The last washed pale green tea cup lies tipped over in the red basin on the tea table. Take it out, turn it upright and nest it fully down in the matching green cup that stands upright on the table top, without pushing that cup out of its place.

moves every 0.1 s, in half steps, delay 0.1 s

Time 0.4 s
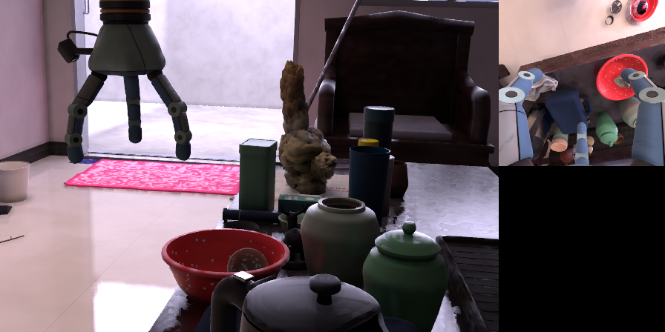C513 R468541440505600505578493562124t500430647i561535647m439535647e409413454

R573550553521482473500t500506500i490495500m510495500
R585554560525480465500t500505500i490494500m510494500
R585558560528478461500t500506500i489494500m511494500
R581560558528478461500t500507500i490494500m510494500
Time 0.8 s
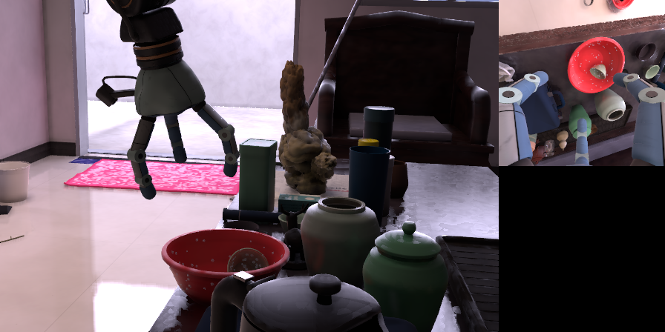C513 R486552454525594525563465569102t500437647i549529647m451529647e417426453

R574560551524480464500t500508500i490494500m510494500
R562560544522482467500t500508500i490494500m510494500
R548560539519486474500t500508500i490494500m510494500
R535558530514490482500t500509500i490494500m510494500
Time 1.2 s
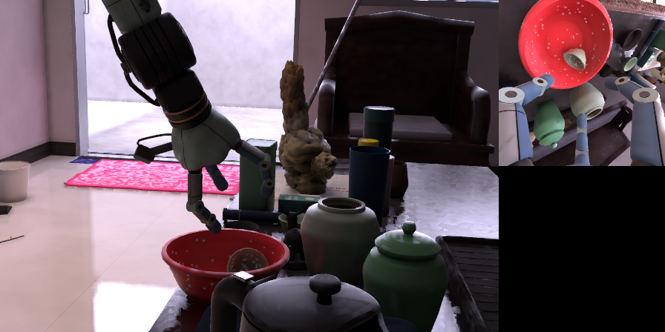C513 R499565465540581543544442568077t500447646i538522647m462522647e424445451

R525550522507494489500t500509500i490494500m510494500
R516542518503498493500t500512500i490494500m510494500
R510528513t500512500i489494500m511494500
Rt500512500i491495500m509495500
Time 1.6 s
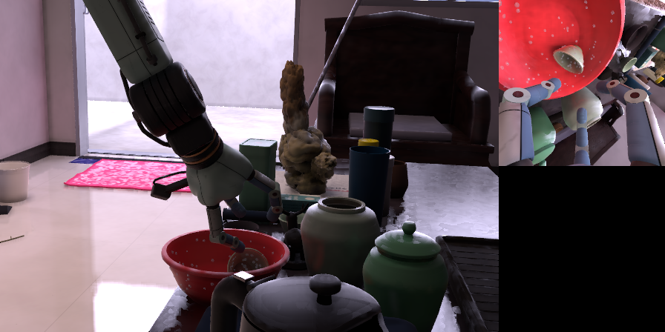C513 R504574469543577547539437567051t500460647i526515647m474515647e426455452

Rt500512500i495497500m505497500
Rt500512500i497498500m503498500
Rt500504499i494496498m506496498
Rt500501500i499499500m501499500
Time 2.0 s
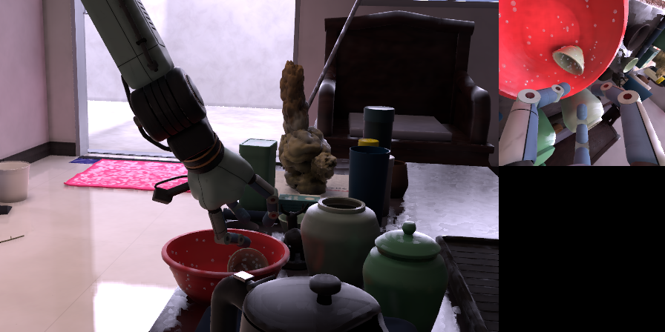C513 R504574469543577547539437567033t500473646i520512647m480512647e426456452

R499504503t500506498i492495497m508495497
R500516512501502502500t500519493i480489489m520489489
R502528518503502501500t500504501i502501501m498501501
R502536522503502501500t500498502
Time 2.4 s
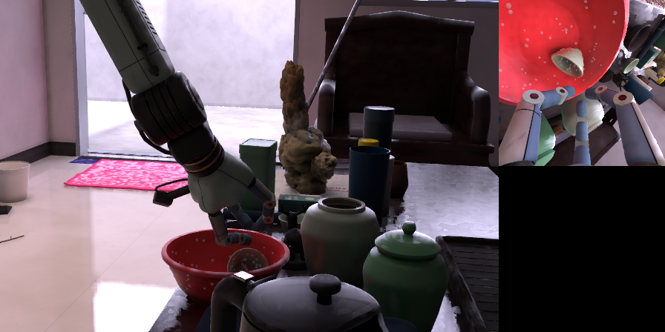C513 R504577471543577547540437566005t500485643i507504641m493504641e427458453

R501538521
R502532518503500501500
R502528515
R502522511500500500500i501501500m499501500
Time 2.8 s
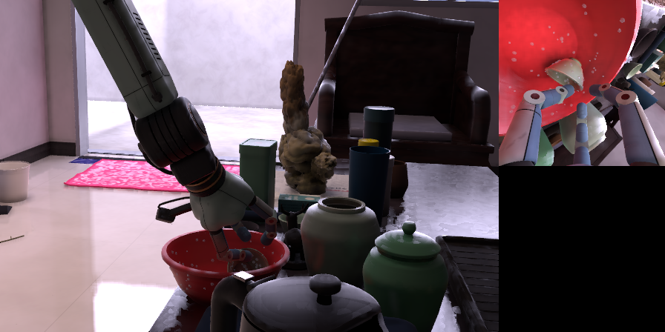C513 R504585475543576549540436565029t500477646i519511647m481511647e428465455

R500516507
hold
hold
hold
Rt500516499i490494500
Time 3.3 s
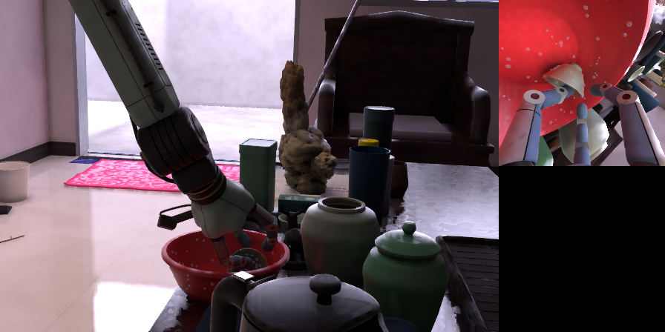C513 R504587476543576548540436565030t500477646i520512647m480512647e429467455

Ri489494500
Rt500514499i488493499
Ri490494497
Ri492495497
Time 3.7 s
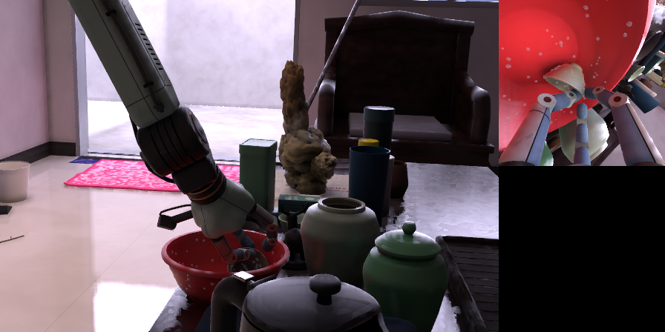C513 R504587476543576548540436565012t500492646i509506647m480512647e429467455

Rt500503499i489493494
Rt500505499
Rt500506498
Rt500507497
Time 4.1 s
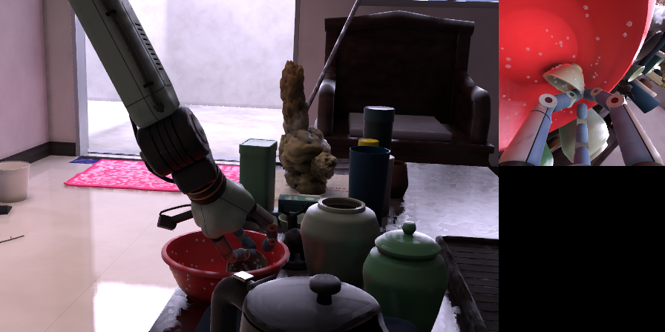C513 R504587476543576548540436565010t500493647i507505646m480512647e429467455

Rt500508496
Rt500508495
hold
R500498500
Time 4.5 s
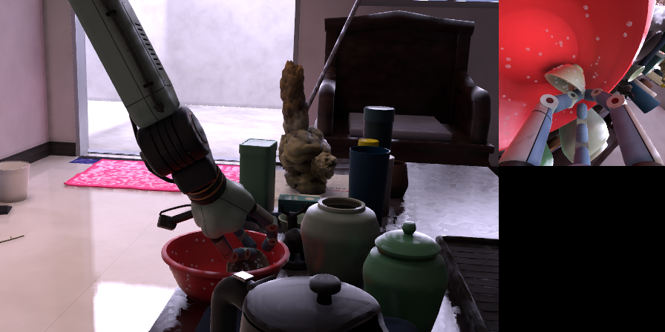C513 R504587476543576548540436565009t500494646i507507646m480512647e429467455

R499488498
R496474498
R496460498493498497500
R493452497490494495500
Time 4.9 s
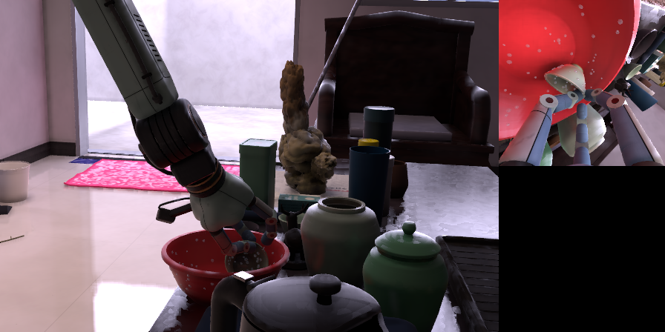C513 R504582475543577547539437567009t500494645i507507646m480512647e428461455

R492448498486490492500
R493448497482490490500
R494450499483490492500
R494454499486490492500
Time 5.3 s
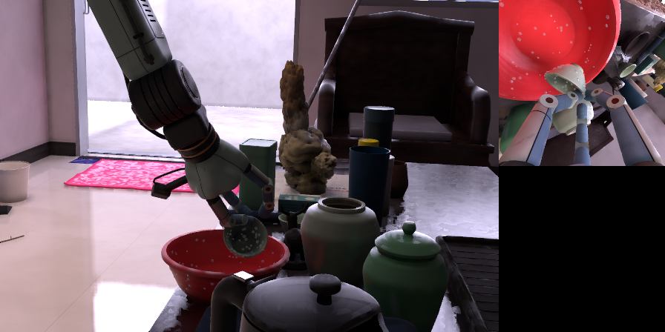C513 R502570475545579541530443576009t500494645i507507646m480512647e427447456

R494460499486492492500
R494468499490494495500
R497482499493496497500
hold
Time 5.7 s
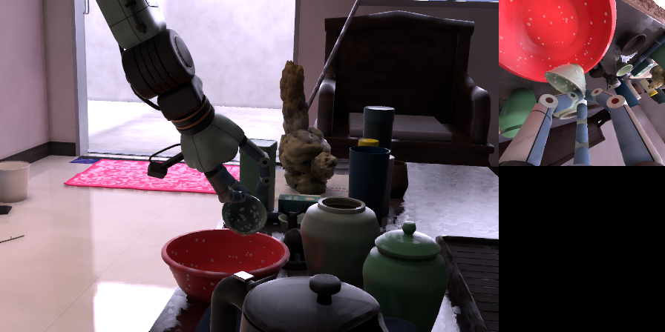C513 R501564474547580537524448582009t500494645i506507646m480512647e425440457

hold
R503492508493496500500
R504482518484492501500
R511478540477486498500
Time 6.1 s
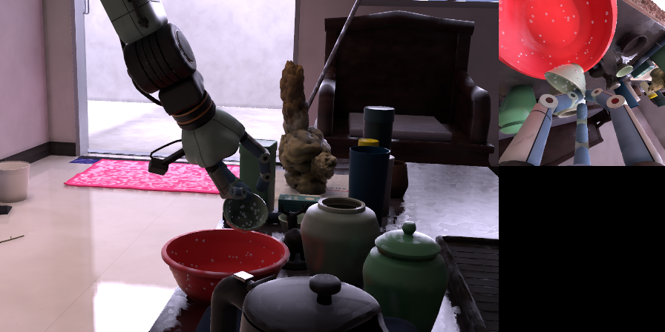C513 R502562476546582533521453586009t500494645i506507646m480512647e425437460

R519478561472482496500
R526478583468480494500
R528478598468478490500
R528480602469476489500
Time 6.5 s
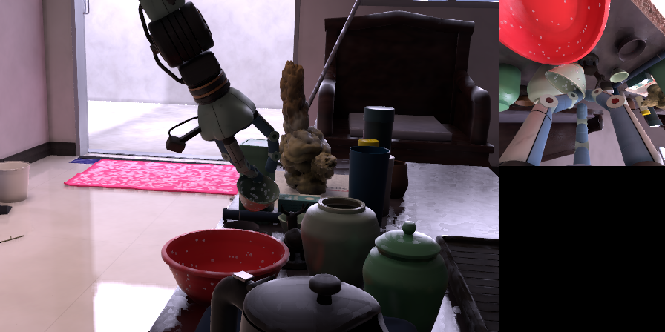C513 R507557492546586521505473596009t500494645i506507646m480512647e427432474

R528482602471478487500
R532486605473480484500
R532492605477480482500
R532500605478480480500
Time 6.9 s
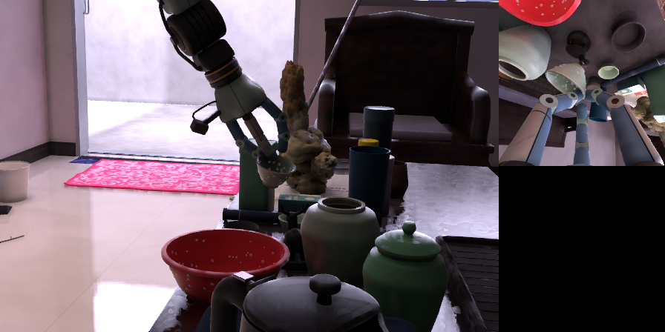C513 R513555515553584512488494599009t500494645i506507646m480512647e428433491

R530510601480482479500
R530526594481486481500
R525540581484488482500
R520552566488490484500
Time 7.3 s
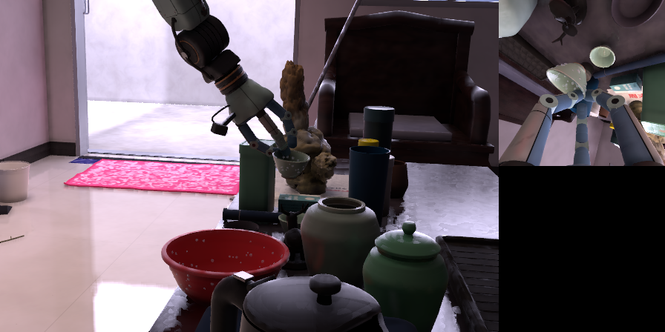C513 R519560535563577507476511597009t500494645i506507646m480512647e430443506

R515556550490494487500
R508556532493496493500
R505550520496498493500
R505542511497500495500
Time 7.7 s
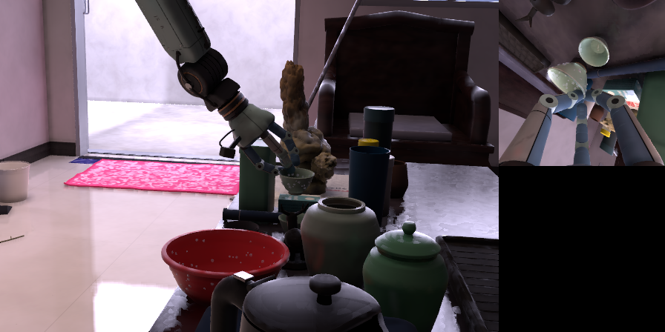C513 R522571543568573505474518595009t500494645i506507646m480512647e431457513

R503534508498500497500
R502518503
hold
R500500500
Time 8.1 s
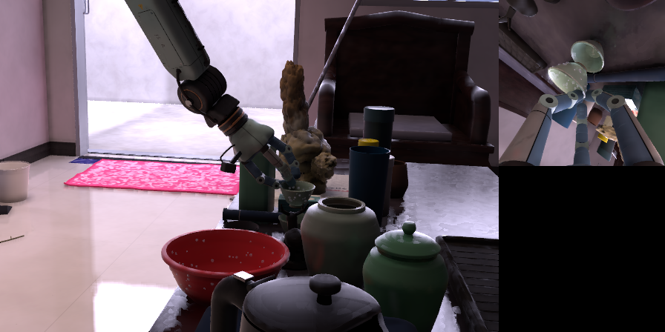C513 R522576544569572504474519595009t500494645i506507646m480512647e431463514

hold
R500502500
R501510502497500502500
R499520503493500504500
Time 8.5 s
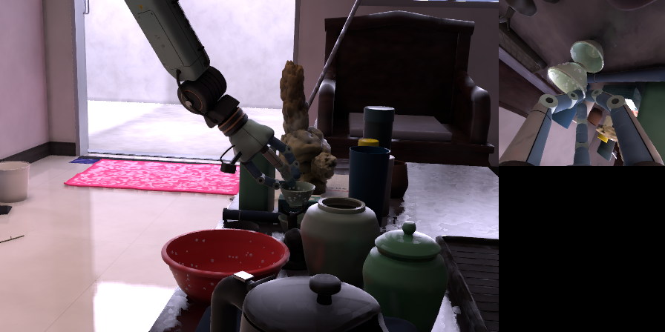C513 R522577544569572503474520594009t500494645i506507646m480512647e431464514

R498528504493500504500
R499532503495500503500
R501532502496500500500
R500528500
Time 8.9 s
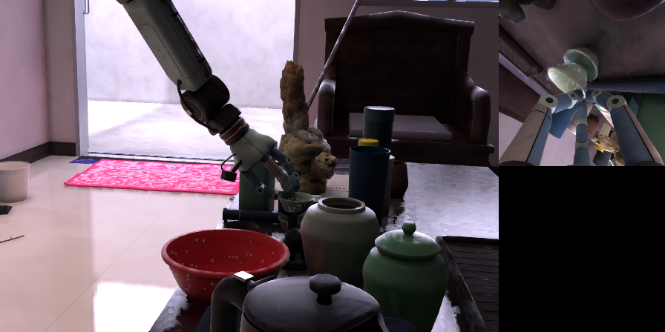C513 R522584544567574500474524594009t500494645i506507646m480512647e431470516

R500524500
R500518500
R500516500
R500512500
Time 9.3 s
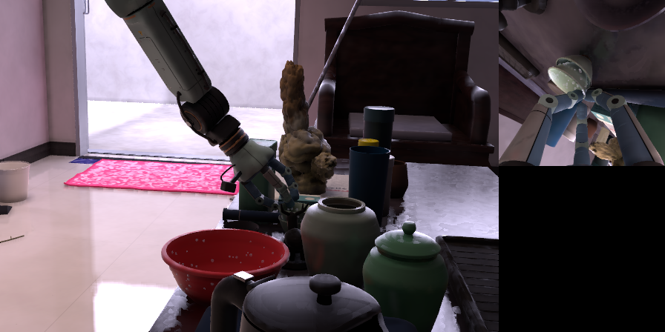C513 R522588544568574500474524593009t500494645i506507646m480512647e431475517

hold
R500502500
hold
hold
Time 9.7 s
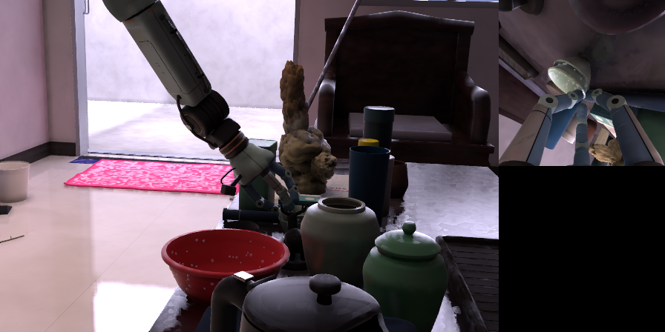C513 R522589544568574500474524594009t500494645i506507646m480512647e430476517

Rt500489501i502501500
Rt500489498i504502500
Rt500489497i505503500
Rt500486498i503502500
Rt500485502i499500500
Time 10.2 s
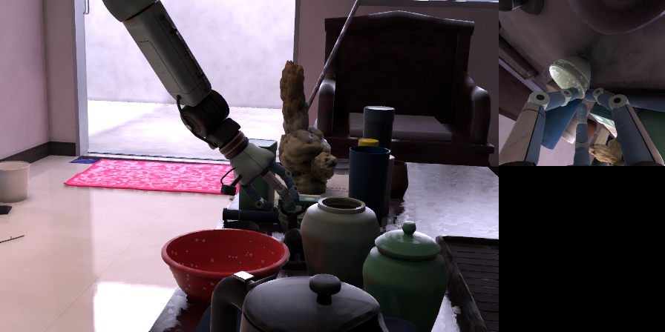C513 R522589544568574500474524594018t500485644i509509646m480512647e430476517

Rt500489503i497499501
Rt500495503i499498501
Ri500498500
Rt500501501
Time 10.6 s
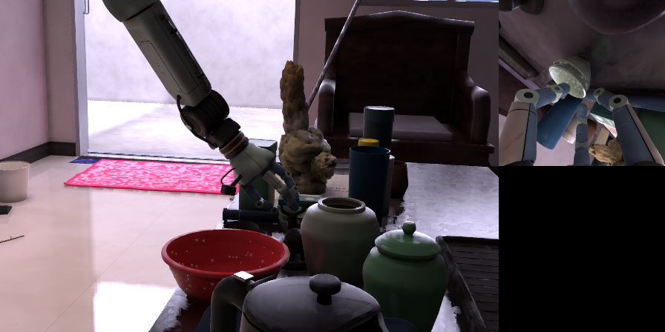C513 R522589544568574500474524593027t500471646i508509647m480512647e430476517

hold
hold
R496498505
R494494509
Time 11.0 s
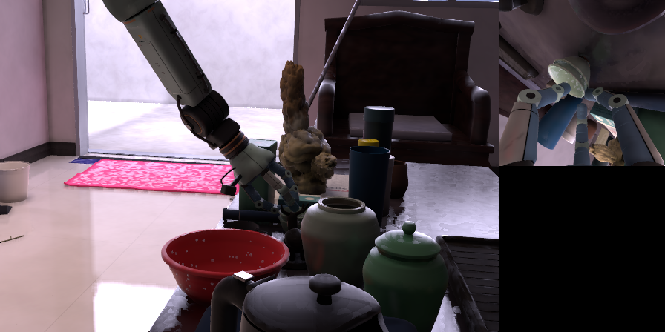C513 R522589545568574500474524594026t500472647i509507647m480512647e430476517

R493482507
R495472503i501499500
R496456500
R491446501
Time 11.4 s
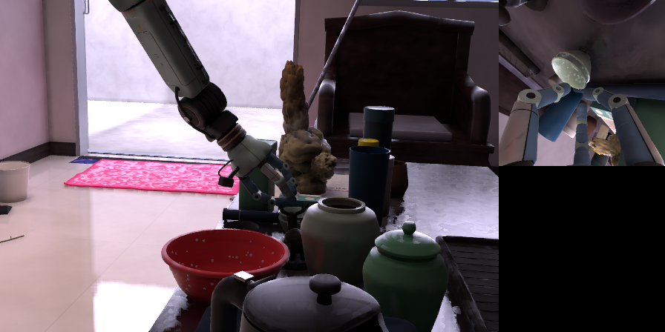C513 R520583546568574500474524594026t500472647i509507647m480512647e431469517

R485436498
R480436494
R476444496
R475452497
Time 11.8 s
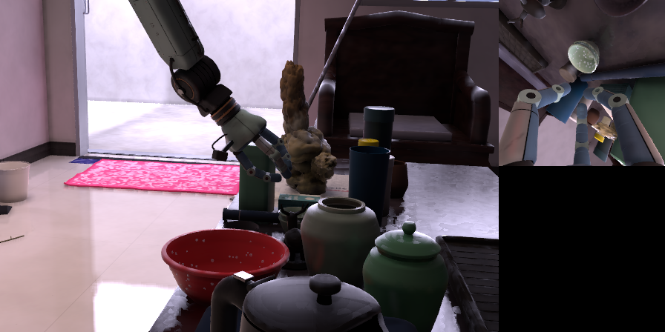C513 R516569545568574500474524594026t500472647i509506647m480512647e430453516

R476462496
R481470496
R489484497
hold
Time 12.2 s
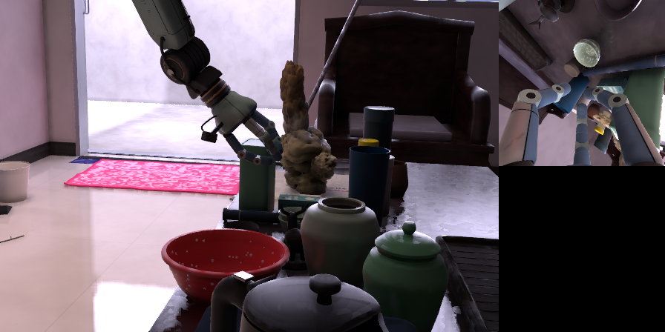C513 R512563544568574500474524593026t500472647i509506647m480512647e429445515

R500500500
hold
hold
hold
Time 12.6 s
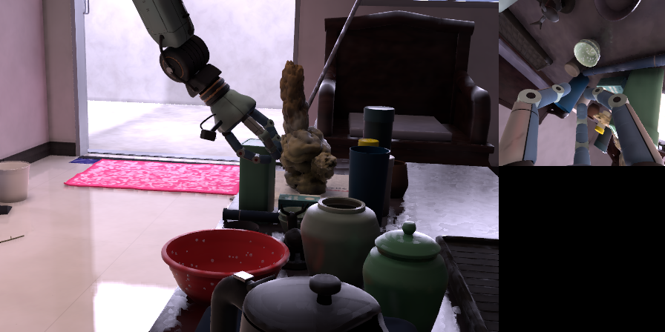C513 R512563544568574500474524593026t500472647i509506647m480512647e429445515

hold
hold
hold
hold
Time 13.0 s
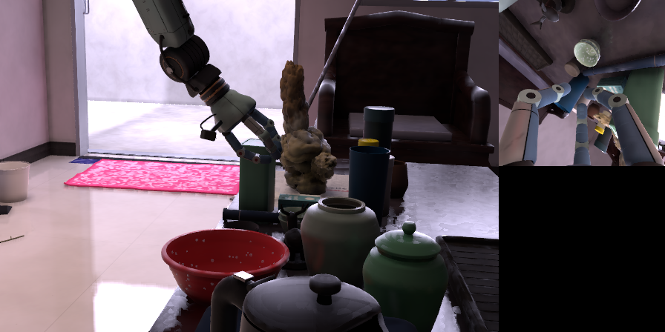C513 R512563544568574500474524593026t500472647i509506647m480512647e429445515

done
